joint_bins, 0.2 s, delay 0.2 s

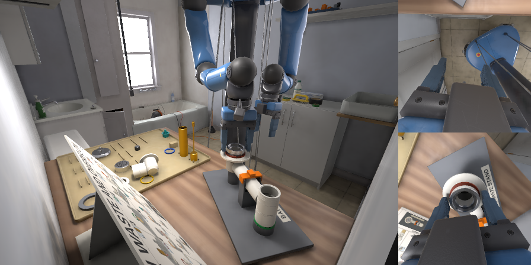R joints -32 30 73 0 -103 -165, 530 69 997, 1 0 -100, -30 95 0, 65. L joints -15 -22 130 0 -101 -25, 308 155 970, 11 -3 -99, -64 -77 -5, 70. Torso joints 816. Base. Camera 1064 120 1268, -88 -28 -39, -30 95 -1

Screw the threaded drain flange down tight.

128 128 127 128 128 128 145 128 128 128 128 128 128 190 128 128 128 128
